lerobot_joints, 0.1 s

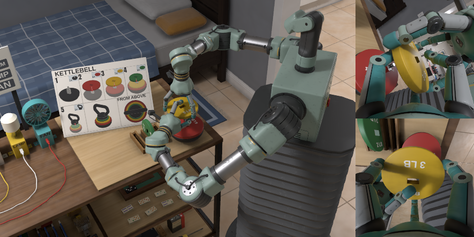R joints 87 10 -81 91 -135 122 9, 487 14 1016, 0 0 -100, -87 -49 0, 126, tips 0 -74 147, 59 33 149, -62 35 148. L joints 43 38 -54 91 -54 59 -101, 491 25 1013, -1 -100 0, 2 0 100, 49, tips 0 31 146, 27 -16 147, -30 -16 147. Torso joints 405. Base. Camera -120 1348 2202, 33 -69 -65, -92 -40 -4
{"right_j1.pos": 87.0, "right_j2.pos": 10.3, "right_j3.pos": -80.9, "right_j4.pos": 91.2, "right_j5.pos": -135.3, "right_j6.pos": 122.3, "right_j7.pos": 8.6, "right_grip.pos": 88, "right_thumb_x.pos": 0.0, "right_thumb_y.pos": -73.5, "right_thumb_z.pos": 147.4, "right_index_x.pos": 58.9, "right_index_y.pos": 33.4, "right_index_z.pos": 148.6, "right_middle_x.pos": -62.0, "right_middle_y.pos": 35.3, "right_middle_z.pos": 147.8, "left_j1.pos": 43.1, "left_j2.pos": 37.9, "left_j3.pos": -53.9, "left_j4.pos": 91.0, "left_j5.pos": -53.7, "left_j6.pos": 59.0, "left_j7.pos": -101.1, "left_grip.pos": 34, "left_thumb_x.pos": 0.0, "left_thumb_y.pos": 31.5, "left_thumb_z.pos": 146.4, "left_index_x.pos": 27.4, "left_index_y.pos": -15.8, "left_index_z.pos": 146.7, "left_middle_x.pos": -30.3, "left_middle_y.pos": -15.7, "left_middle_z.pos": 146.9, "t1.pos": 405.3, "forward.pos": 0.0, "left.pos": 0.0, "turn_left.pos": 0.0}

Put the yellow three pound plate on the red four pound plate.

{"right_j1.pos": 87.4, "right_j2.pos": 10.3, "right_j3.pos": -80.7, "right_j4.pos": 91.4, "right_j5.pos": -135.2, "right_j6.pos": 122.6, "right_j7.pos": 8.6, "right_grip.pos": 78, "right_thumb_x.pos": 0.0, "right_thumb_y.pos": -37.5, "right_thumb_z.pos": 149.1, "right_index_x.pos": 17.8, "right_index_y.pos": 8.8, "right_index_z.pos": 145.4, "right_middle_x.pos": -16.9, "right_middle_y.pos": 5.2, "right_middle_z.pos": 144.4, "left_j1.pos": 42.9, "left_j2.pos": 37.8, "left_j3.pos": -53.9, "left_j4.pos": 90.7, "left_j5.pos": -53.7, "left_j6.pos": 59.2, "left_j7.pos": -101.5, "left_grip.pos": 33, "left_thumb_x.pos": 0.0, "left_thumb_y.pos": 32.0, "left_thumb_z.pos": 146.3, "left_index_x.pos": 27.5, "left_index_y.pos": -15.7, "left_index_z.pos": 146.8, "left_middle_x.pos": -26.9, "left_middle_y.pos": -13.8, "left_middle_z.pos": 146.9, "t1.pos": 405.5, "forward.pos": 0.0, "left.pos": 0.0, "turn_left.pos": 0.0}
